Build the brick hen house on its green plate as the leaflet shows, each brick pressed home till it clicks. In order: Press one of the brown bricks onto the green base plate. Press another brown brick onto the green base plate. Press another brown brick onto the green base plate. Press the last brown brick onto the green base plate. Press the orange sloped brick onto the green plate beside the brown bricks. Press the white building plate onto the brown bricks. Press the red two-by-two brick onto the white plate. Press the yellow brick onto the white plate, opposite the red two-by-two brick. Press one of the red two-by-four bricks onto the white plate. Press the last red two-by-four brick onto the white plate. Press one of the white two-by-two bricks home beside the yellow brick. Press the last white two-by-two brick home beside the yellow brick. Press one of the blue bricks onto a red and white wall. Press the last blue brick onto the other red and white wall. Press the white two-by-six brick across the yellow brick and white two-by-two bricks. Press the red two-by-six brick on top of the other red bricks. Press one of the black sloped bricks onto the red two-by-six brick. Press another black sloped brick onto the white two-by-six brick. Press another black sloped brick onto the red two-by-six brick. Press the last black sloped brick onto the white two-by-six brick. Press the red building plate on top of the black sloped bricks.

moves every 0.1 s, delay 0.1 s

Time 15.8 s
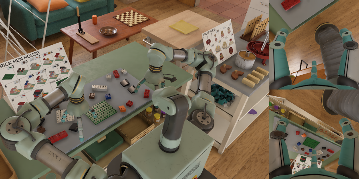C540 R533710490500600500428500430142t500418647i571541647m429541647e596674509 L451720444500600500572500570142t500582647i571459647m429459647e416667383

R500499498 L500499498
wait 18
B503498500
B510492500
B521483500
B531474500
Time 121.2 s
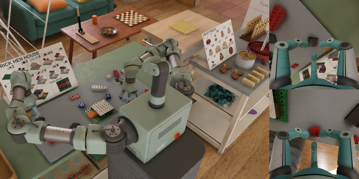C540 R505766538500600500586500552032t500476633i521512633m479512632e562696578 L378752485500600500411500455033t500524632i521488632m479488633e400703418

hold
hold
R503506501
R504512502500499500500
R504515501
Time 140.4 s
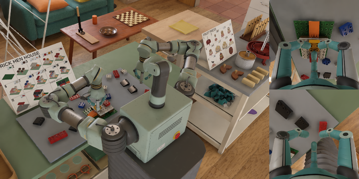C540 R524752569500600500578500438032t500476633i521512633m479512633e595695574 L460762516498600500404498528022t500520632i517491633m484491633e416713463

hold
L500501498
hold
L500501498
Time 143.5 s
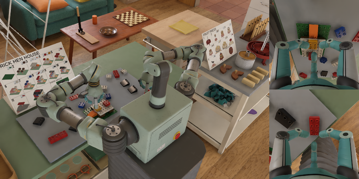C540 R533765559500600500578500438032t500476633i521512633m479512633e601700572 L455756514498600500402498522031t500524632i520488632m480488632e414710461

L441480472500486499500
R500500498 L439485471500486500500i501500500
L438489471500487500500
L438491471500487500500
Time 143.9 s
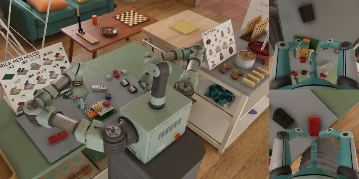C540 R533766559500600500578500438032t500476633i521512633m479512633e602701572 L435749505499600500400499506032t500524632i520488632m480488632e406704445

L438494470500487500500
L438496470500486500500
L437499470500486500500
L438502471500486500500
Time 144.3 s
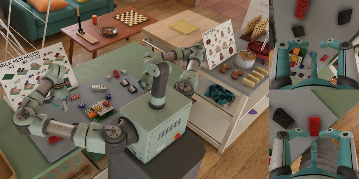C540 R533766559500600500578500438032t500476633i521512633m479512633e602701572 L413747495500600500401500490032t500524632i521488632m480488632e401702428

L443504473500487500500
L450506476500488501500
L462507481500490501500
L472509486500492501500
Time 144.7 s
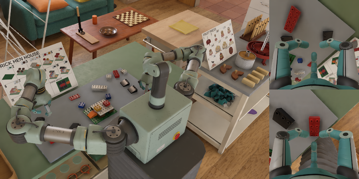C540 R533766559500600500578500438032t500476633i521512633m479512633e602701572 L394749486500600500403500474032t500524632i521488632m480488632e400702417

L484507492500495500500
L493506496
L499502499500499500500
hold
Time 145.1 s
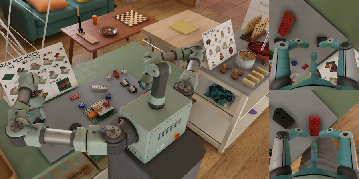C540 R533766559500600500578500438032t500476633i521512633m479512633e602701572 L388752483500600500405500468032t500524632i521488632m480488632e400703414

R501499499
hold
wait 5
R501506499
R502512499 L501499499
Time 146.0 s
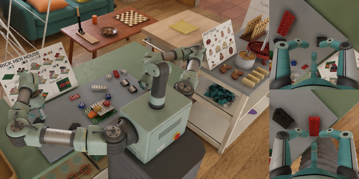C540 R533766559500600500578500438032t500476633i521512633m479512633e602701572 L388752483500600500405500468032t500524632i521488632m480488632e400703414

R502515499
R501512500
R500507500501500500500
R500504499
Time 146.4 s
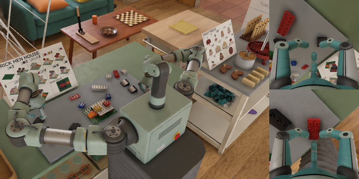C540 R533771559500600500578500438032t500476633i521512633m479512633e602703572 L388752483500600500405500468032t500524632i521488632m480488632e400703414

hold
hold
R501499499
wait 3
Rt500505500i496498500m504498500
Ri495498500m505498500
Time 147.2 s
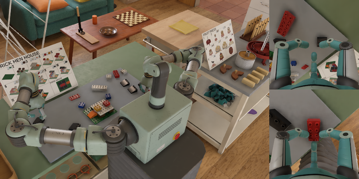C540 R533772559500600500578500438032t500476633i521512633m479512633e602704572 L388752483500600500405500468032t500524632i521488632m480488632e400703414

Rt500505500i495497500m505498500
Rt500504500i495497500m505497500
Rt500499499i499499499m501499499
Rt500502497i495497496m505497496
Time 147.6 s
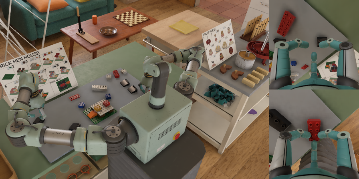C540 R533772559500600500578500438022t500481634i517510634m484510634e602704572 L388752483500600500405500468032t500524632i521488632m480488632e400703414

Rm505496496
Rt500505498i493496496m507496496
Rt500506498
Ri492496496m508495495
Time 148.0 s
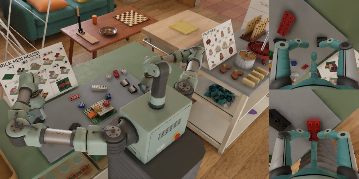C540 R533772559500600500578500438022t500480632i516509633m484509633e602704572 L388752483500600500405500468032t500524632i521488632m480488632e400703414

Rt500507496i491495495m509495494
R501498499i490494494m510494493
R501495499
R501489499500501500500t500508495i489494493m511493492
R499482498
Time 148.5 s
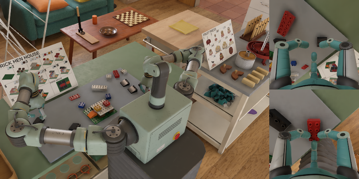C540 R533771559500600500578500438022t500481633i516509633m484510633e602703572 L388752483500600500405500468032t500524632i521488632m480488632e400703414

R492473494500504500500
R483467488500507500500
R470467479500511500500
R460470471500513500500
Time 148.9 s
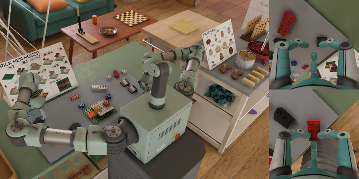C540 R531764558500600500576501435022t500481633i516509633m484510633e599701573 L388752483500600500405500468032t500524632i521488632m480488632e400703414

R451476465500515500500
R448481463500516500500
R447486462499516500500t500509495i488493492m512492491
R447490462499516500500t500510494i487492491m514492490
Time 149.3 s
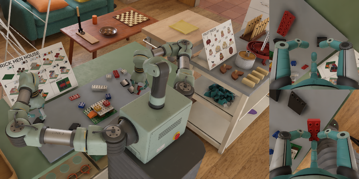C540 R515755547500600501563501423022t500481633i516509633m484509633e578696577 L388752483500600500405500468032t500524632i521488632m480488632e400703414

R447493462499516500500t500509495i488493492m512492491
R446495462500516500500t500508495i489493493m511493492
R446498462500516500500
R447500462500515501500
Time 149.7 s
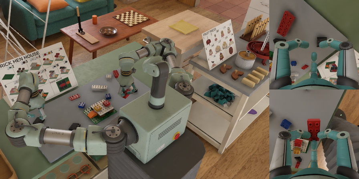C540 R497753534501600500547500412022t500481633i516509633m484509633e552696576 L388752483500600500405500468032t500524632i521488632m480488632e400703414

R452503465500515501500
R458505470500514501500t500509495i488493492m512492492
R468508477500512501500t500508495i489493492m511493492 L502498500
R477509483500509501500
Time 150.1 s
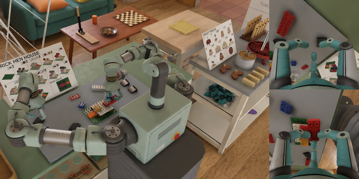C540 R477754520501600500529500404022t500481633i516509633m484509633e526699567 L388752483500600500405500468032t500524632i521488632m480488632e400703414

R487508490500506501500
R495506495
hold
R501500500
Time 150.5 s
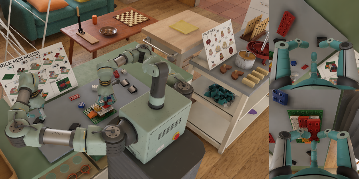C540 R472757517501600500522500402022t500480633i516509633m484509633e522701565 L388752483500600500405500468032t500524632i521488632m480488632e400703414

hold
hold
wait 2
R503499501
hold
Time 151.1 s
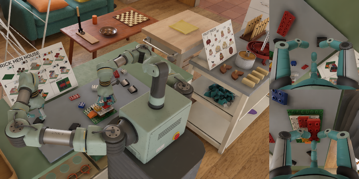C540 R472757517500600500522500402022t500480633i516509633m484509633e522701565 L388752483500600500405500468032t500524632i521488632m480488632e400703414

hold
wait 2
R502500499501501499500
R503502498502502499500
R503505498
